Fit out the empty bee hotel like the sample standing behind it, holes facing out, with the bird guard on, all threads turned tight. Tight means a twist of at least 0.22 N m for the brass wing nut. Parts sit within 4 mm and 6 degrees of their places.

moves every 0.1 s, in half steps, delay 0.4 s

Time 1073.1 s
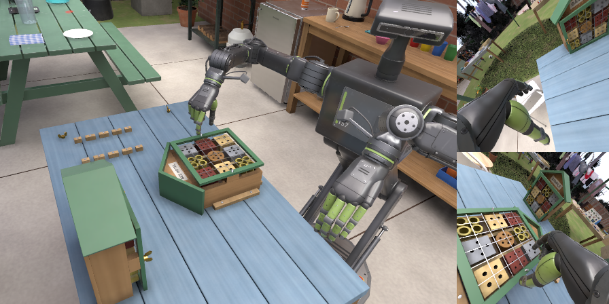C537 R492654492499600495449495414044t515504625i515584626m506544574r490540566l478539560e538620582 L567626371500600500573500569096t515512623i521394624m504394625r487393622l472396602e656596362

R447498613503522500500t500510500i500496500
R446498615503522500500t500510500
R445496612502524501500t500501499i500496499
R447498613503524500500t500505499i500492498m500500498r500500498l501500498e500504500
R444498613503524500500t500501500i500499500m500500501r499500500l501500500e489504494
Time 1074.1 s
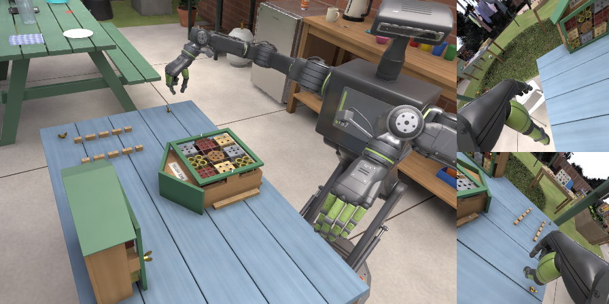C537 R462655554500600499418499443012t515525624i516561625m506544573r490540565l479539559e550626589 L567627371500600500573500569096t515512623i521394624m504394625r487393622l472396602e657597362

R491588518502504501500m500500501e496514495
R498564503502502501500e501516496
R500538497
R502520497
R502508497
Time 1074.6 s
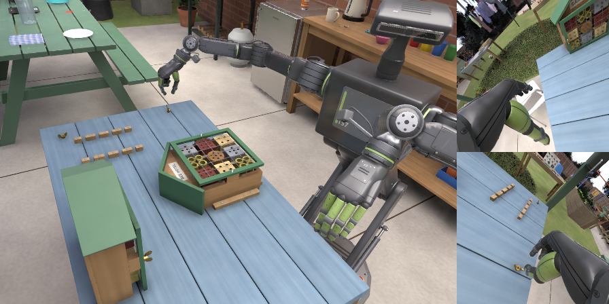C537 R451672576501600499410500456010t515529624i516565625m506544574r490540566l479539560e546624587 L567626371500600500573500569096t515512623i521394624m504394625r487393622l472396602e657596362

hold
hold
R503498500
hold
hold
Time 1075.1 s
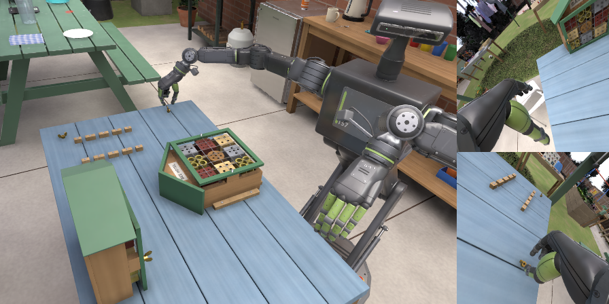C537 R451682577500600500410500456011t515528624i515566625m507544575r490540566l479539560e545627586 L567626371500600500573500569096t515512623i521394624m504394625r487393622l472396602e657597362

hold
R500500500
R500502500
R502504501
R502506501
R502506501502498501500
R503506500
R503508500
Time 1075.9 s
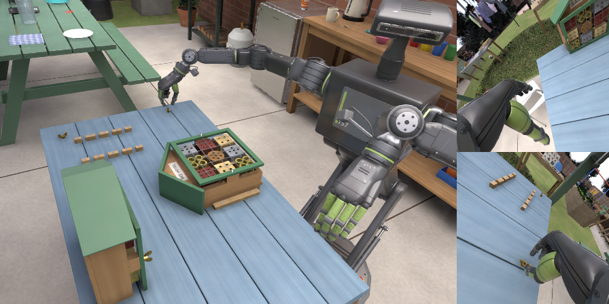C537 R451683577500600500410500456011t515528624i515566625m507544575r490540566l479539560e545627586 L567626371500600500573500569096t515512623i521394624m504394625r487393622l472396602e657596362

R503508500
R501508498
R503508500
R503508500
R503508500
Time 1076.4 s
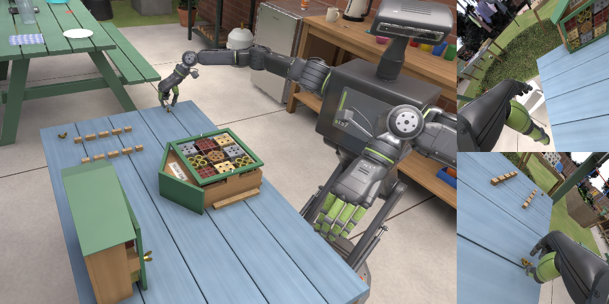C537 R451686577500600500410500456011t515528624i515566625m507544575r490540566l479539560e545627586 L567626371500600500573500569096t515512623i521394624m504394625r487393622l472396602e657596362

R500508500
R500508500
R501508498
R503506500
R503506500
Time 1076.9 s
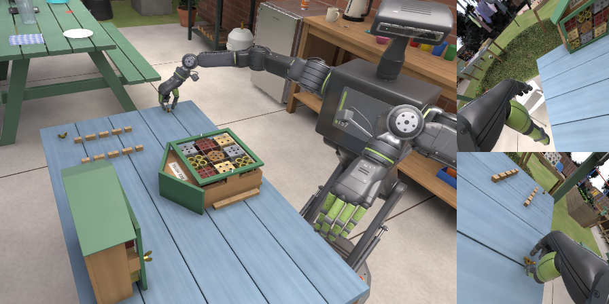C537 R451689577500600500410500456011t515528624i515566625m507544575r490540566l479539560e545628585 L567626371500600500573500569096t515512623i521394624m504394625r487393622l472396602e657596362

R503506500
R503496500
Rt500499501
hold
hold
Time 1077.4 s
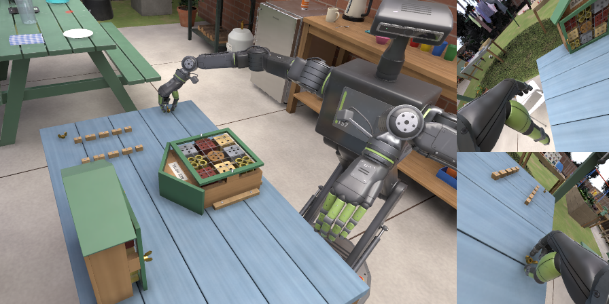C537 R450691577500600500410500456011t515528624i515566625m507544575r490540566l479539560e544628585 L567626371500600500573500569096t515512623i521394624m504394625r487393622l472396602e657596362

hold
hold
Rt500507500i500495500
hold
Rt500507499i500495500
Rt500507499i500494500
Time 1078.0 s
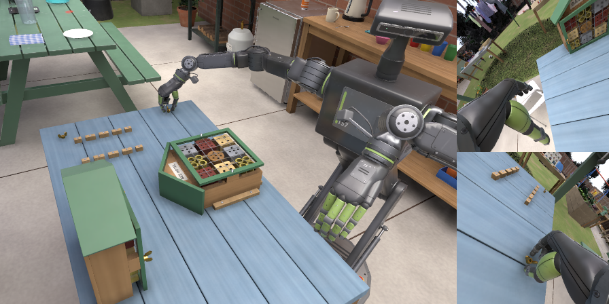C537 R450691577500600500410500456012t515528625i515566625m507544575r490540566l479539560e544628585 L567626371500600500573500569096t515512623i521394624m504394625r487393622l472396602e657596362

Ri501494500
R501498498t500502499i500497499
R503500500t501506498i501493497m500500498r500500498l500500498
Rt501509497i501492497m500500497r500500497l501500497
R503500500
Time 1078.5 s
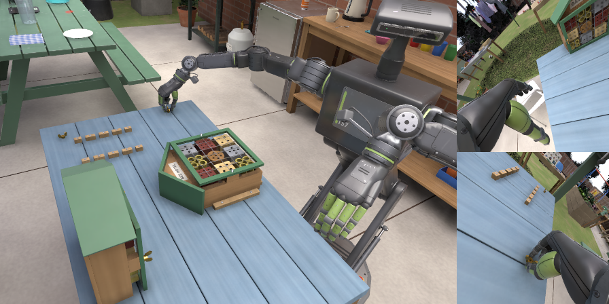C537 R451691577500600500410500456002t515535625i515561626m507544575r490540566l479539560e544628585 L567626371500600500573500569096t515512623i521394624m504394625r487393622l472396602e657596362

Rt501509497i501492497m500500497r500500497l501501497
R501500498m500500497r500500497
Rm500500497l500500498
Ri501492498m500500497r500500497l500500498
hold
